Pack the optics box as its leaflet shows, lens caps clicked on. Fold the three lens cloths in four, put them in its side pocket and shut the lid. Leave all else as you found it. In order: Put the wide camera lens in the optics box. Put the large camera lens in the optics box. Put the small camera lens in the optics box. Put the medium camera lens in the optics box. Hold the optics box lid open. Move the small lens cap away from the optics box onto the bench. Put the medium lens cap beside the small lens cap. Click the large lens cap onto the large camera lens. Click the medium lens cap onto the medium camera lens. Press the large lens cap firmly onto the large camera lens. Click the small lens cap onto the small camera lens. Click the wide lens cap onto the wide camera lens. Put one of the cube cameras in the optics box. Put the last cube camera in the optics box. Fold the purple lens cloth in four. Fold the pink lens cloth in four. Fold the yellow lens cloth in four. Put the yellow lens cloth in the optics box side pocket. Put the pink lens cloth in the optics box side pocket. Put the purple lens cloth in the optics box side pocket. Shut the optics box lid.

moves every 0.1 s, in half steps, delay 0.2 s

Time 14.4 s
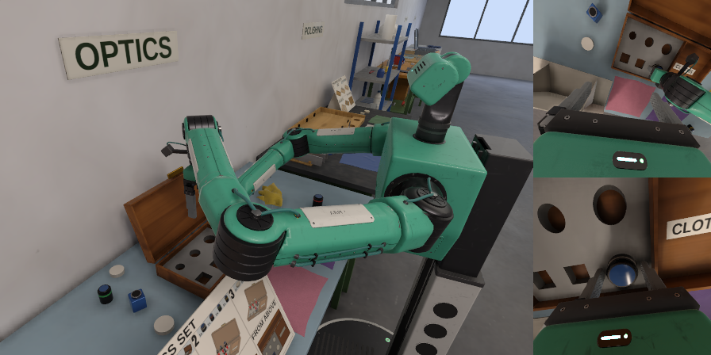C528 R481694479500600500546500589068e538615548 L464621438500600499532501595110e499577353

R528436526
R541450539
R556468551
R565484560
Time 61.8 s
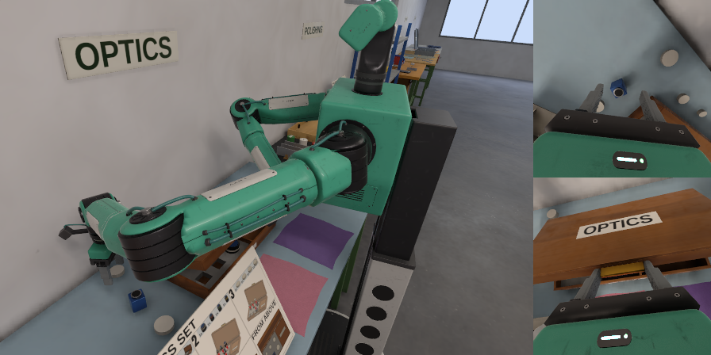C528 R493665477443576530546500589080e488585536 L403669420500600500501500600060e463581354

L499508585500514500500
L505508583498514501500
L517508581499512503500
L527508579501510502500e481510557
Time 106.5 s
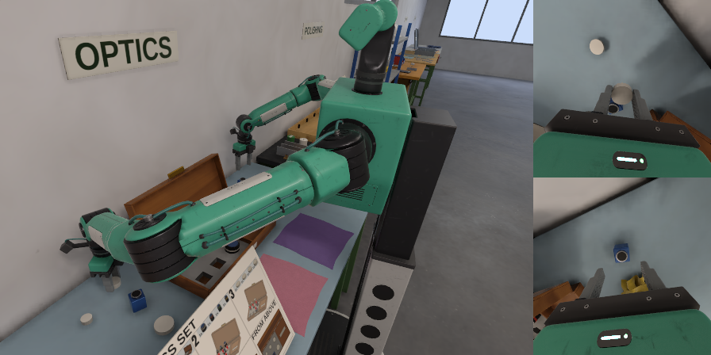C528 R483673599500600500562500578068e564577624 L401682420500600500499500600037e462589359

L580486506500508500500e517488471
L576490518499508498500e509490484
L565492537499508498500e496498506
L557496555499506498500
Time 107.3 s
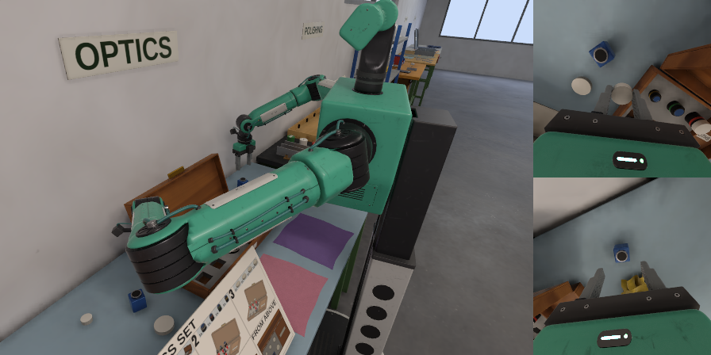C528 R483672599500600500562500578068e564577624 L430677432500600500511500599037e465586353

L544498580500506500500
L544500580502504499500
L539500577502504499500
L535502572500506500500e477512567
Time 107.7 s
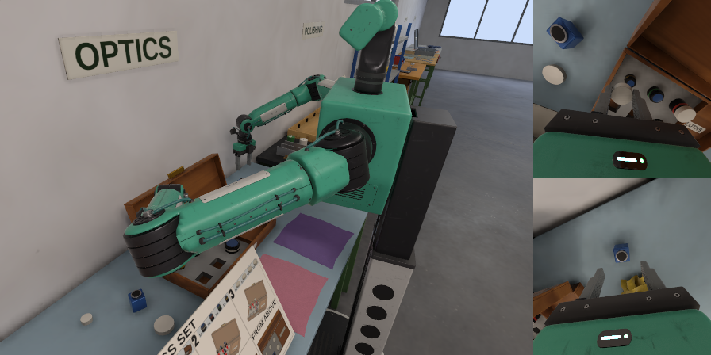C528 R483673599500600500562500578068e564577624 L439677450500600499515501599037e459590365

L528504562e480510564
L519506550
L512504528
L504500507
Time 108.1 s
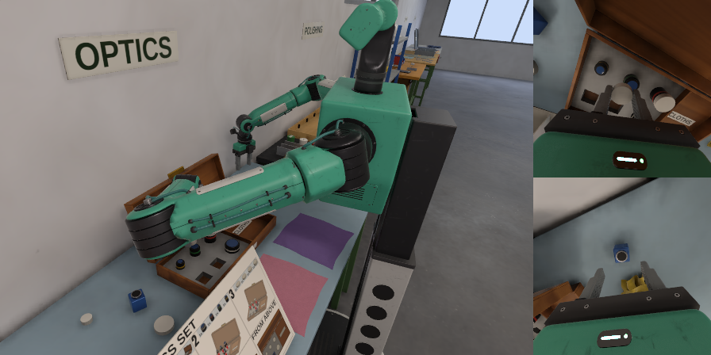C528 R483673599500600500562500578068e564577624 L447678466500600499518501598037e454593378

hold
hold
hold
hold
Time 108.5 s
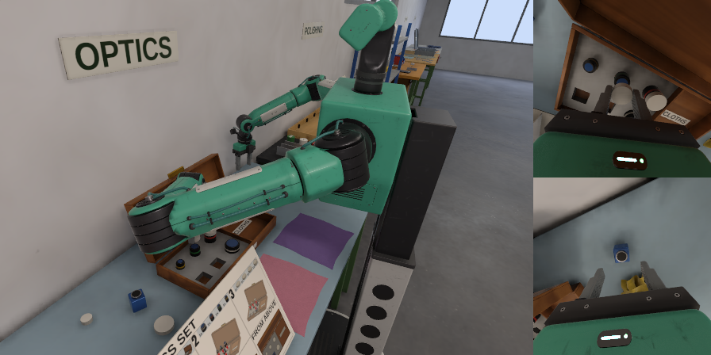C528 R483672599500600500562500578068e564578624 L448679470500600500518500598037e453595382

hold
L500520500
L500540500
L499538498
L499524498
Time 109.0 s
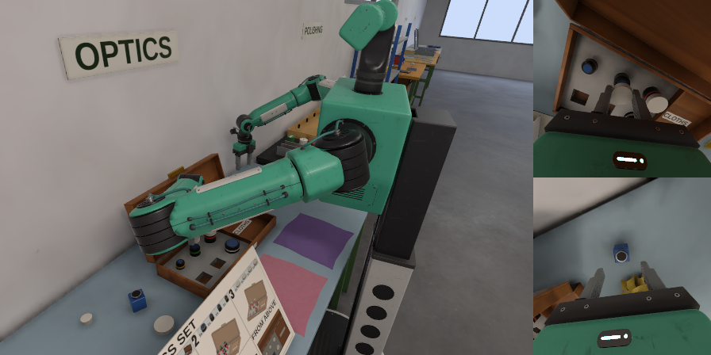C528 R484673599500600500562500578068e564578624 L448682471500600500518500598037e453595382

L501512497
hold
hold
hold
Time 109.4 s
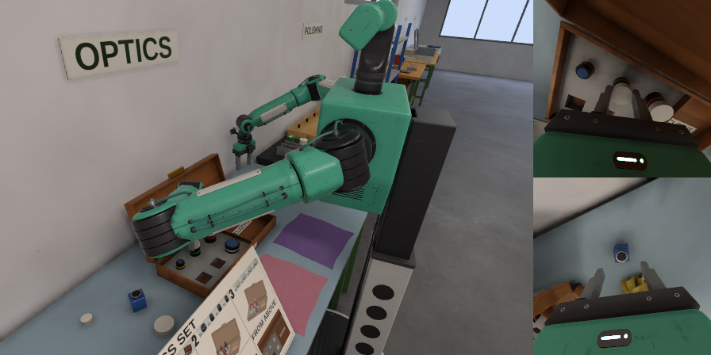C528 R483673599500600500562500578068e564578624 L448687470500600500518500598037e454599384

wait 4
L501502497
L501506497
L504508499
hold
hold
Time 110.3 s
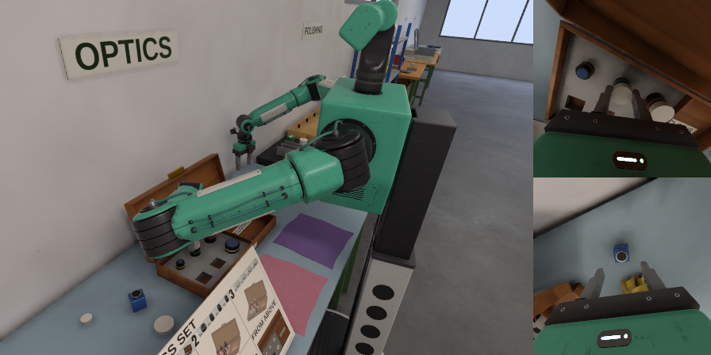C528 R484673599500600500562500578068e564578624 L448687470500600500518500598037e454599384

hold
L501502497
L499508498
L501510497
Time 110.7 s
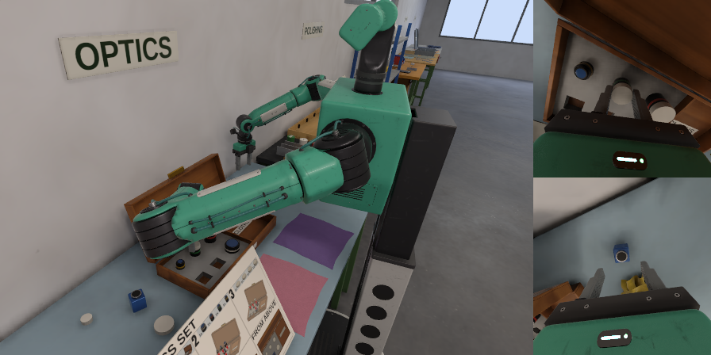C528 R483673599500600500562500578068e564578624 L448688470500600500518500598037e454599384

L501514497
hold
L501514497
hold
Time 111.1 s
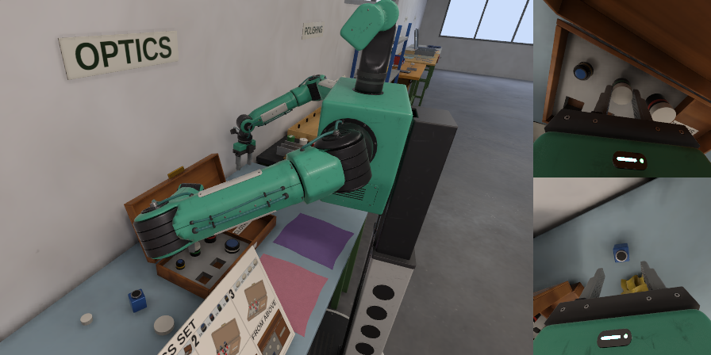C528 R484672599500600500562500578068e564577624 L448689470500600500518500598037e454600384

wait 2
L501506497
L501498497
L501492497
L501486497
L503488497
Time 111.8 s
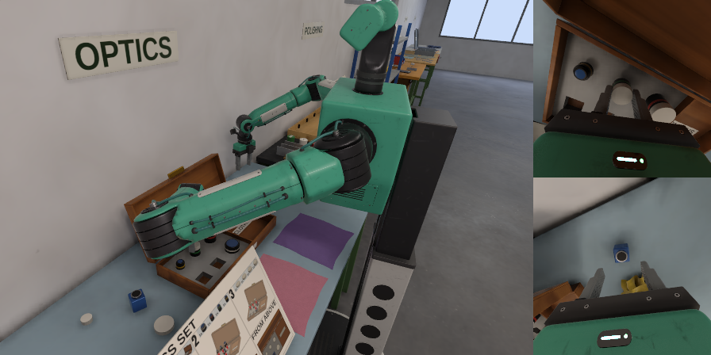C528 R483673599500600500562500578068e564578624 L448689470500600500518500598037e454600384

hold
L501498497
hold
hold
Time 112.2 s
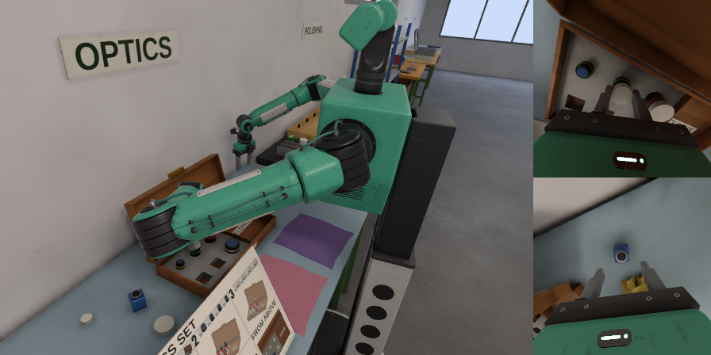C528 R484672599500600500562500578068e564578624 L448687470500600500518500598037e454599383

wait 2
L502504499
L502508499
L501510497
L501510497
